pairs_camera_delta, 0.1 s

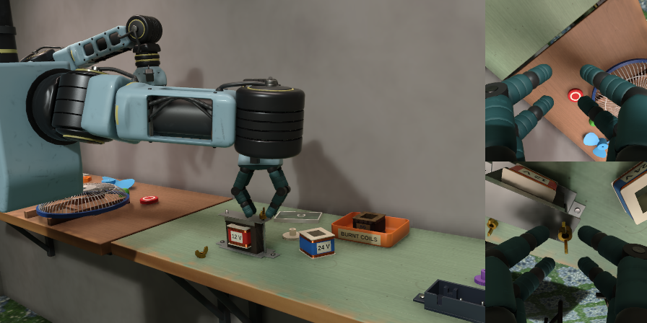R 37 93 961, 2 100 3, 96 0 -29, 26, tips 19 -23 131, 19 19 131, -19 21 131, -19 -20 131. L -221 -101 1223, 7 98 18, -98 10 -18, 26, tips 19 21 131, 19 -21 131, -19 -21 131, -19 21 131. Base. Camera 367, -6 -98 -18

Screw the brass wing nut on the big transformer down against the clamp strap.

R: position x=-9 y=-1 z=-10 rotation rx=-12.8 ry=+0.1 rz=+3.8 grip=+13 thumb thumb_x=+0 thumb_y=-4 thumb_z=+0 index index_x=+0 index_y=+8 index_z=+0 middle middle_x=+0 middle_y=+7 middle_z=+0 ring ring_x=+0 ring_y=-8 ring_z=-1 | L: position x=+0 y=+0 z=+0 rotation rx=-0.1 ry=+0.1 rz=+0.0 thumb thumb_x=+0 thumb_y=+0 thumb_z=+0 index index_x=+0 index_y=+0 index_z=+0 middle middle_x=+0 middle_y=+0 middle_z=+0 ring ring_x=+0 ring_y=+0 ring_z=+0 | base forward=+0 left=+0 turn_left=+0.0
